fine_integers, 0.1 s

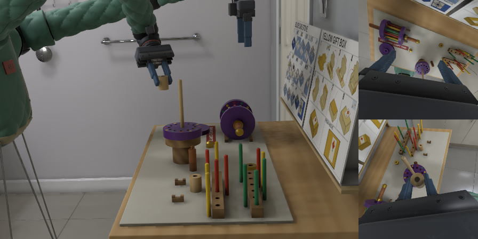R 641 -135 249, 24 -66 -71, -94 -34 0, 30. L 895 -108 352, 0 0 -100, 0 -100 0, 110. Camera 647 -1591 509, 2 97 -26, 100 -4 -5
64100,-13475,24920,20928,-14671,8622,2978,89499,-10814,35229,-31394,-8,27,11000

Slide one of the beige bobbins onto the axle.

66422,-15538,28879,20898,-14655,8651,78,89472,-10828,35205,-31388,-10,44,11000
